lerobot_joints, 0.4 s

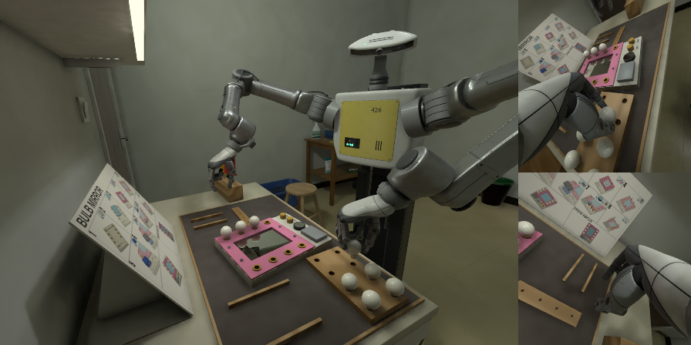R joints 105 75 -115 114 -120 53 -92, 592 -302 120, 0 0 -100, 97 -24 0, 25, tips 14 22 134, 16 79 135, 7 47 80, -11 43 71. L joints 105 72 -141 125 3 -4 85, 519 197 76, 0 0 -100, -52 85 0, 15, tips 15 -28 134, 17 -71 135, 7 -47 72, -11 -44 64. Torso joints 685. Base. Camera 1000 444 426, -59 -75 -29, -77 63 -5
{"right_j1.pos": 104.8, "right_j2.pos": 75.0, "right_j3.pos": -114.7, "right_j4.pos": 114.0, "right_j5.pos": -119.7, "right_j6.pos": 52.6, "right_j7.pos": -91.7, "right_grip.pos": 24, "right_thumb_x.pos": 13.8, "right_thumb_y.pos": 21.7, "right_thumb_z.pos": 133.9, "right_index_x.pos": 16.2, "right_index_y.pos": 79.4, "right_index_z.pos": 135.2, "right_middle_x.pos": 7.0, "right_middle_y.pos": 46.8, "right_middle_z.pos": 79.8, "right_ring_x.pos": -10.7, "right_ring_y.pos": 43.5, "right_ring_z.pos": 71.1, "left_j1.pos": 105.3, "left_j2.pos": 71.8, "left_j3.pos": -140.8, "left_j4.pos": 124.7, "left_j5.pos": 3.0, "left_j6.pos": -4.2, "left_j7.pos": 84.8, "left_grip.pos": 15, "left_thumb_x.pos": 14.9, "left_thumb_y.pos": -28.0, "left_thumb_z.pos": 134.0, "left_index_x.pos": 16.5, "left_index_y.pos": -71.4, "left_index_z.pos": 135.2, "left_middle_x.pos": 7.4, "left_middle_y.pos": -47.1, "left_middle_z.pos": 72.3, "left_ring_x.pos": -10.7, "left_ring_y.pos": -43.6, "left_ring_z.pos": 64.0, "t1.pos": 684.6, "forward.pos": 0.0, "left.pos": 0.0, "turn_left.pos": 0.0}

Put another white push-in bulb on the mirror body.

{"right_j1.pos": 104.7, "right_j2.pos": 75.0, "right_j3.pos": -114.7, "right_j4.pos": 113.8, "right_j5.pos": -119.7, "right_j6.pos": 52.5, "right_j7.pos": -91.8, "right_grip.pos": 24, "right_thumb_x.pos": 13.8, "right_thumb_y.pos": 21.1, "right_thumb_z.pos": 134.1, "right_index_x.pos": 16.1, "right_index_y.pos": 79.4, "right_index_z.pos": 135.2, "right_middle_x.pos": 7.0, "right_middle_y.pos": 46.8, "right_middle_z.pos": 79.4, "right_ring_x.pos": -10.7, "right_ring_y.pos": 43.4, "right_ring_z.pos": 70.9, "left_j1.pos": 110.9, "left_j2.pos": 65.2, "left_j3.pos": -140.4, "left_j4.pos": 126.2, "left_j5.pos": 8.0, "left_j6.pos": -7.0, "left_j7.pos": 88.7, "left_grip.pos": 1, "left_thumb_x.pos": 15.9, "left_thumb_y.pos": -43.0, "left_thumb_z.pos": 130.0, "left_index_x.pos": 18.5, "left_index_y.pos": -56.5, "left_index_z.pos": 131.2, "left_middle_x.pos": 7.4, "left_middle_y.pos": -48.1, "left_middle_z.pos": 68.4, "left_ring_x.pos": -10.7, "left_ring_y.pos": -44.6, "left_ring_z.pos": 61.0, "t1.pos": 684.6, "forward.pos": 0.0, "left.pos": 0.0, "turn_left.pos": 0.0}
